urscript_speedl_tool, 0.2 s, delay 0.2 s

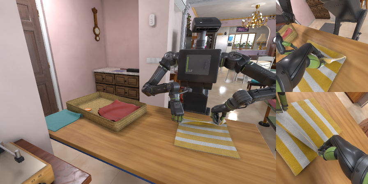R 268 455 800, 14 96 26, 2 26 -96, 0, tips 15 43 124, 22 52 126, 5 49 125, -12 47 121, -28 49 109. L 501 438 760, 12 99 8, 58 -1 -81, 0, tips 14 -39 126, 21 -50 126, 8 -50 127, -13 -47 122, -27 -49 110. Base. Camera 1295, 0 31 95, 100 1 0

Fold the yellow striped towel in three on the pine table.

speedl(in_tool([-0.003, 0.011, -0.004, 0.00, 0.00, 0.00]), a=5) # right
rq_move(145) # right
set_thumb([0.000, -0.103, 0.006]) # right
set_index([-0.002, 0.078, -0.006]) # right
set_middle([0.003, 0.052, -0.012]) # right
set_ring([0.001, 0.049, -0.005]) # right
set_little([0.011, 0.052, -0.009]) # right
speedl(in_tool([-0.002, 0.010, -0.005, 0.00, 0.00, 0.00]), a=5) # left
rq_move(150) # left
set_thumb([-0.002, 0.109, 0.011]) # left
set_index([0.000, -0.069, 0.002]) # left
set_middle([-0.004, -0.063, 0.000]) # left
set_ring([0.006, -0.027, -0.010]) # left
set_little([0.011, -0.039, -0.005]) # left
set_base([0.000, 0.000, 0.00])
